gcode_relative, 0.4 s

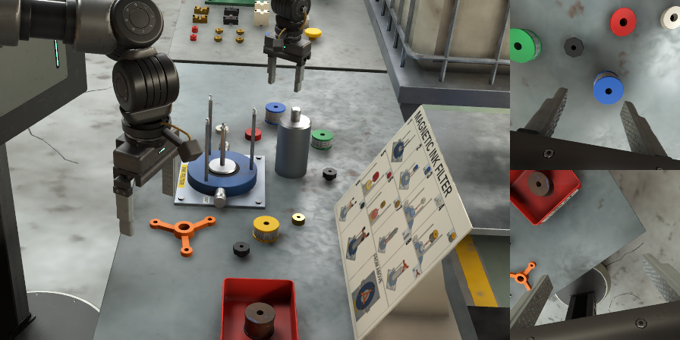R 564 -263 283, 0 0 -100, 0 -100 0, 110. L 448 569 123, 0 0 -100, -99 13 0, 66. Base. Camera 1079 -1068 947, -33 78 -53, 91 42 5

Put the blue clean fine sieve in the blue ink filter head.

T1 G91 G1 X-1.3 Y-2.3 Z0.1
T2 G91 G1 X1.9 Y-1.7 Z0.2
M100 (base) -9.2 -0.2 2.8
